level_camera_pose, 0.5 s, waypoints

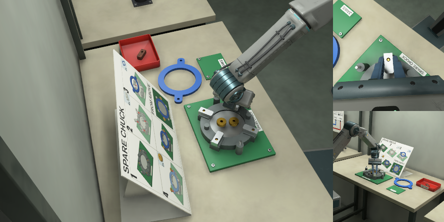R 176 871 757, 27 84 48, 87 0 -49, 19. Base. Camera 938, -5 77 64, 100 6 0
R544718439527584548587500451019 B500500500

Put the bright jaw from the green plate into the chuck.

R544721439527584548587500451000
